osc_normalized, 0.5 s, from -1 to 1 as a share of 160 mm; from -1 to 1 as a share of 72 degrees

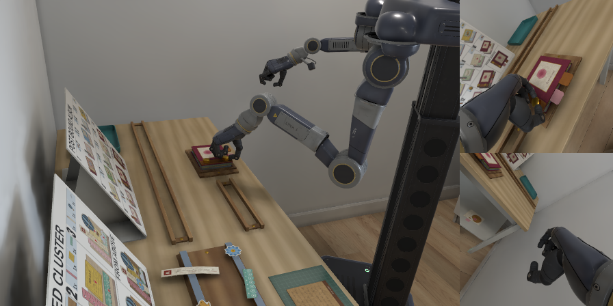R 436 -396 141, 33 -17 -93, 83 53 20, 20, tips 16 23 106, 17 72 107, 6 44 74, -10 40 66, -21 39 59. L 494 112 33, -1 0 -100, -100 -1 1, 8, tips 19 -30 107, 18 -62 108, 6 -44 68, -10 -40 61, -21 -39 55. Base. Camera 235 1258 639, 19 -88 -44, -97 -23 4

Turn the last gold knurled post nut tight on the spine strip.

[0.000, 0.000, 0.000, 0.000, 0.000, 0.000, 0.60, 0.000, 0.000, 0.000, 0.000, 0.000, 0.000, 0.000, 0.000, 0.000, 0.000, 0.000, 0.000, 0.000, 0.000, 0.000, 0.011, -0.015, -0.006, -0.002, 0.001, -0.792, 1.00, 0.000, 0.000, 0.000, 0.004, 0.006, -0.006, 0.000, -0.004, -0.023, -0.002, -0.007, -0.018, -0.004, -0.009, -0.021, 0.000, 0.000, 0.000]
